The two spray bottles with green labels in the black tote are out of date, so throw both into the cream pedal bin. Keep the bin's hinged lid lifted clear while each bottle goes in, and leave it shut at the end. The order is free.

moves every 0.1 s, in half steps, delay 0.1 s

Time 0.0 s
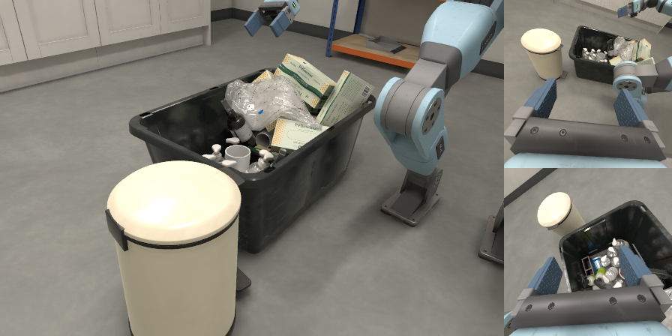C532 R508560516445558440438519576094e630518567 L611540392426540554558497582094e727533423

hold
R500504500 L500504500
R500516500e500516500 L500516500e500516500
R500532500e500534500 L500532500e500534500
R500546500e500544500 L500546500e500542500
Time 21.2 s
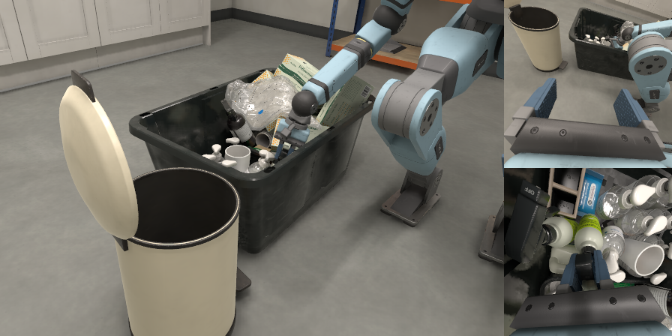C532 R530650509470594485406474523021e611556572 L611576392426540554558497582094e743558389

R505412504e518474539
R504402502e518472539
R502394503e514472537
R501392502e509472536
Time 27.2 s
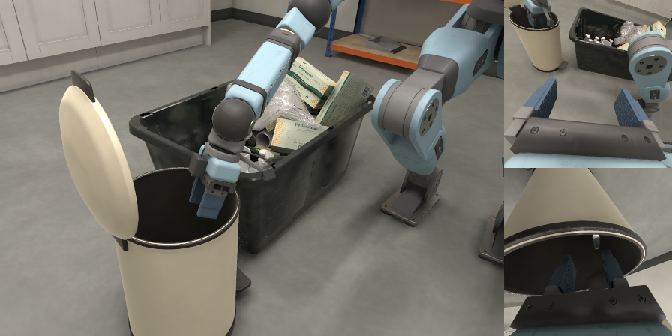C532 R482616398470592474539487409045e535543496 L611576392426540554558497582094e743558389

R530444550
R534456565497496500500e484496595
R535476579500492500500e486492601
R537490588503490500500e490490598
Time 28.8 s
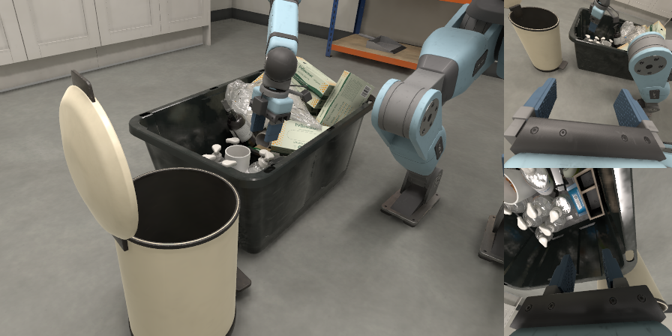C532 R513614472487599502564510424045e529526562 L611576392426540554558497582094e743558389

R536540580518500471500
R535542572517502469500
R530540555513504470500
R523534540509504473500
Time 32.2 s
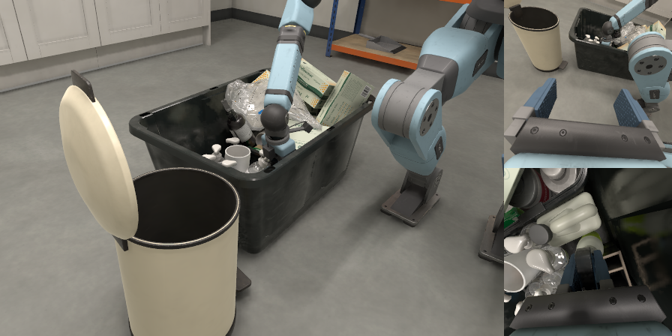C532 R530656501520596517561501421021e541540560 L611576392426540554558497582094e743558389

R500486500
R499474498
R500462500
R498442501e475464524
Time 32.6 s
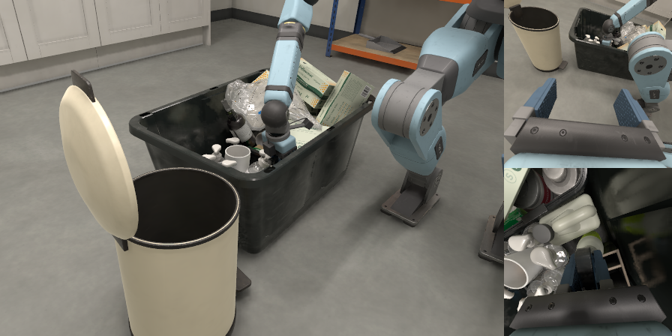C532 R530652500521596517561501421021e540538561 L611576392426540554558497582094e743558389

R500426500e470454530
R500412500e470446533
R500402500
R497396500
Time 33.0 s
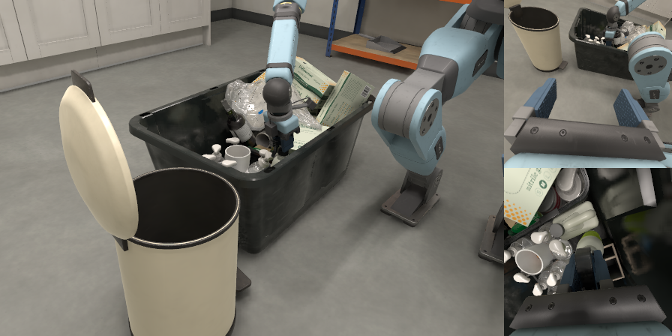C532 R530635501521596517561501421021e534529568 L611576392426540554558497582094e743558389

R499394498
R499396498501500502500
R496400495502502506500
R493410490503502513500
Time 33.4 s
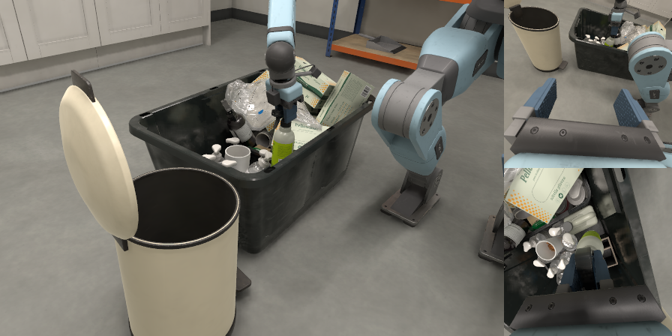C532 R530609500518597518560503420021e527510576 L611576392426540554558497582094e743558389

R485420484503502520500
R478430471501504527500
R472436461500504533500
R466436445498504534500
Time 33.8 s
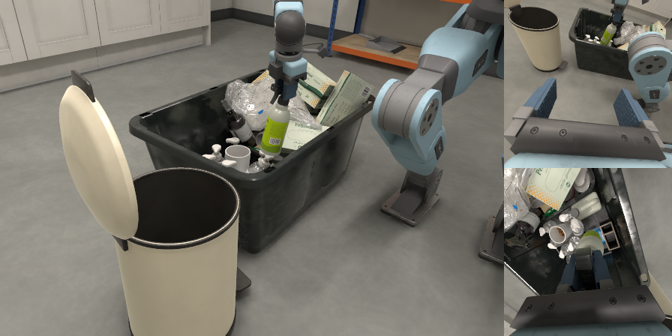C532 R525593494499598519556517419021e524505576 L611576392426540554558497582094e743558389

R460436435494504532500
R457436427489504528500
R455438421487504525500
R453442418484504522500
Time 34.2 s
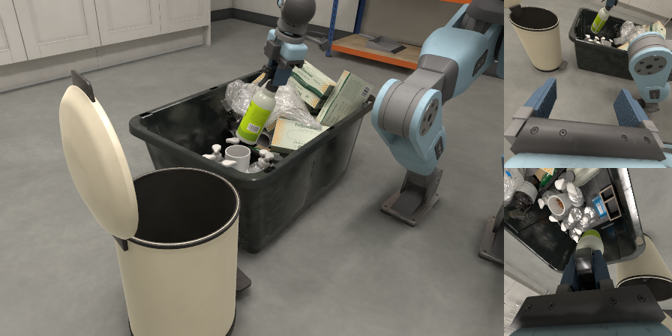C532 R517580481480597514550523416021e522508571 L611576392426540554558497582094e743558389

R453444415482506519500
R454446414481508515500
R454450414477510510500e490526450
R452452411474510509500e491524449
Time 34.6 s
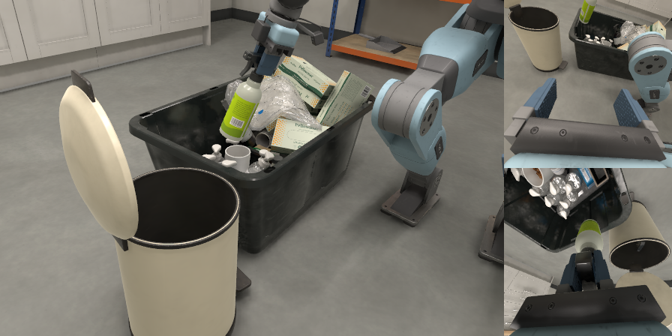C532 R506569462469595503543517411022e521515562 L611576392426540554558497582094e743558389

R454458410473510508500e494528446
R455466408469512506500e499530446
R454476410468512507500e503532448
R455492411466512505500e509536446
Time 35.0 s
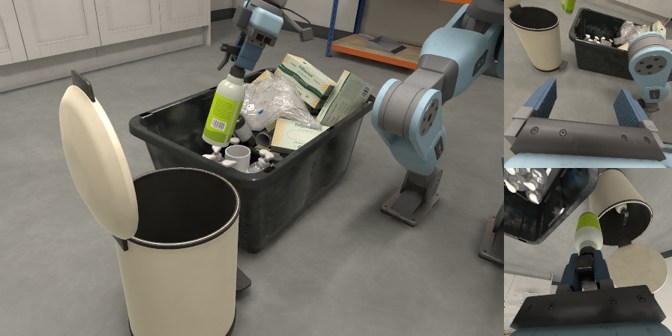C532 R495560442464592486534499406021e519522550 L611576392426540554558497582094e743558389

R459512413470512503500e513538445
R463534418473514498500e516540442
R466552425479512496500
R471570436485510494500
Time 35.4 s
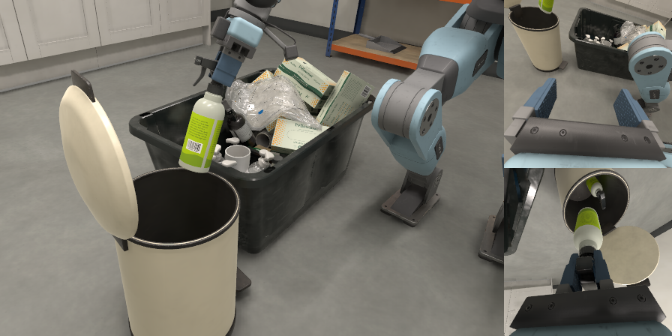C532 R486565423462587470524479405021e522530537 L611576392426540554558497582094e743558389

R476584445491510492500
R481594459497510490500
R483598468500508490500
R486600478501506492500
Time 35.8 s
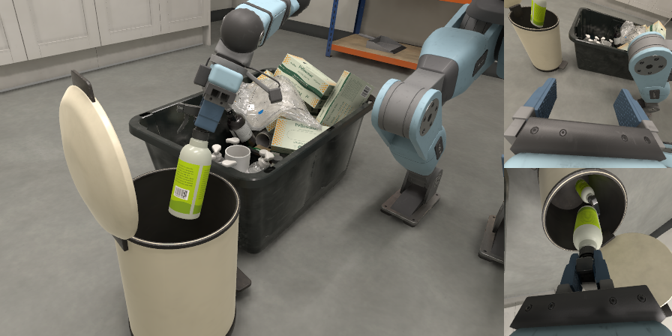C532 R481584412466589469515473405021e527538523 L611576392426540554558497582094e743558389

R486600485502506493500e519516455
R487596493502504496500e517512459
R486588498502504496500e518512461
R488576501504504495500e515510463
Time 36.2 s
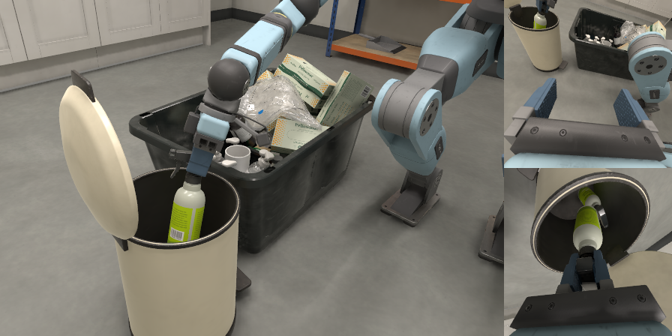C532 R477605408469591472510474404021e531542512 L611576392426540554558497582094e743558389

R490560503502504496500
R494540502500502497500
R497524502
R498512501
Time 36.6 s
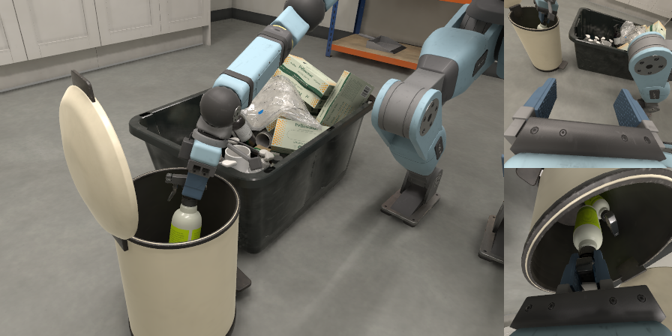C532 R475617408471592474507475403021e534544504 L611576392426540554558497582094e743558389

R500504503500502500500
hold
R500496500498500501500
hold
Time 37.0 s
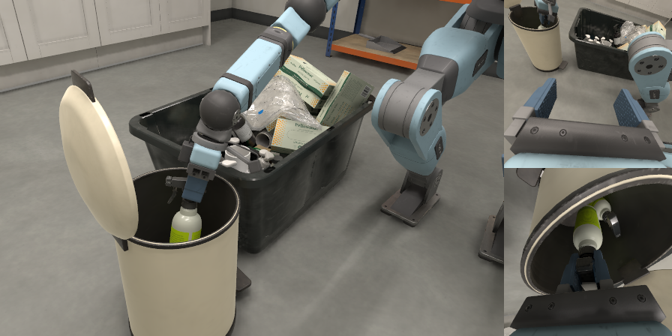C532 R475618409471592474506475403021e534544503 L611576392426540554558497582094e743558389

hold
R500500500500500500524
hold
hold
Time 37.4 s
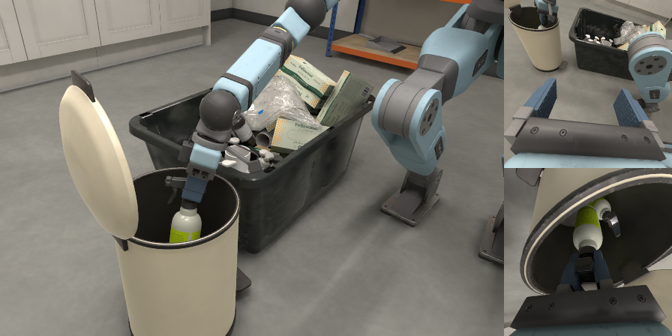C532 R475619409471592474506475403023e534544503 L611576392426540554558497582094e743558389

hold
hold
hold
hold
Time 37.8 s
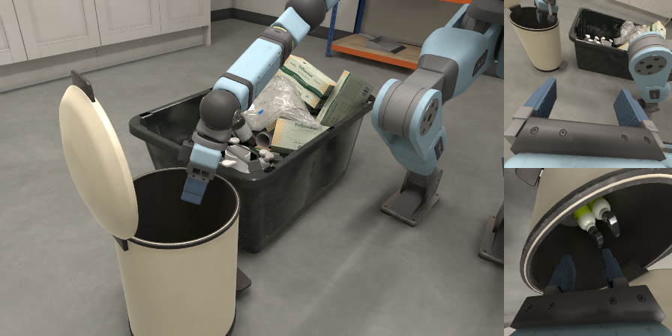C532 R475618409471592474507475403045e534544503 L611576392426540554558497582094e743558389

hold
hold
hold
hold
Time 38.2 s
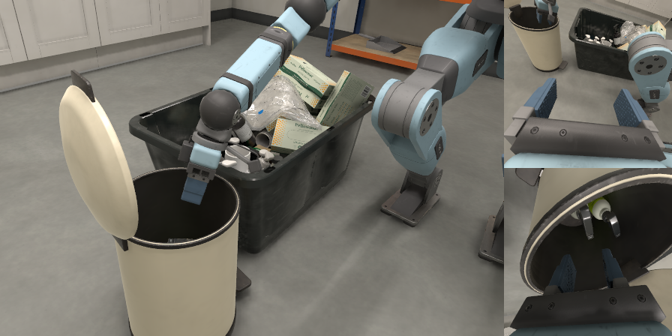C532 R475618409471592474507475403045e534544504 L611576392426540554558497582094e743558389

hold
hold
hold
hold
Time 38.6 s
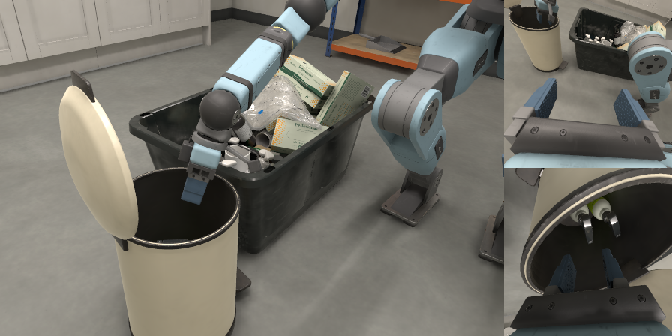C532 R475618409471592474507475403045e534544504 L611576392426540554558497582094e743558389

hold
hold
R501498502
R504490502
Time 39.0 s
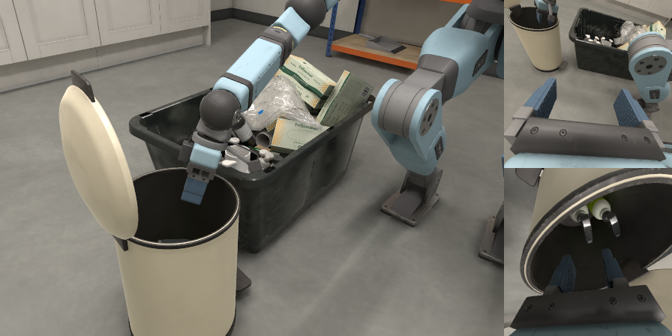C532 R475618409471592474507475403045e534544504 L611576392426540554558497582094e743558389

R506480505
R510464510
R515450513
R514434515497506500500
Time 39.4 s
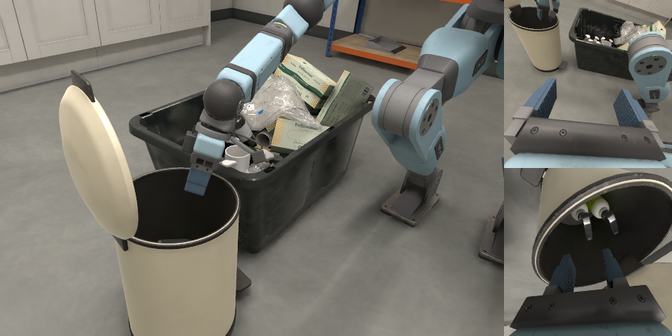C532 R477612410471592474507475403045e534544508 L611576392426540554558497582094e743558389

R513424513493510500497
R505416504490516500500e487490535
R496414495487522500500e487488520
R485410484484526499500e490490503
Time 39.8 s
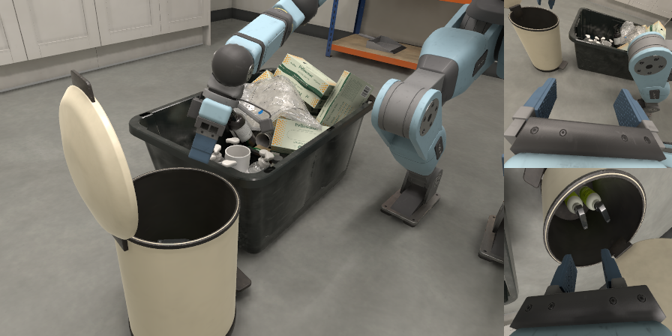C532 R479595412468590471497469405042e531543517 L611576392426540554558497582094e743558389

R476408475482528499500
R467408467480528497500
R462412464480526497500
R458414459479526499497
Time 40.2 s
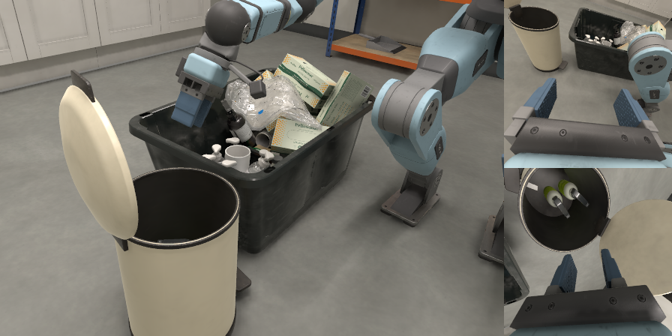C532 R473574406463586466477456413042e529541515 L611576392426540554558497582094e743558389

R456416456477526500500
R452420454477528500500e490480450
R451426452476528501500e490478447
R448436452473528501500
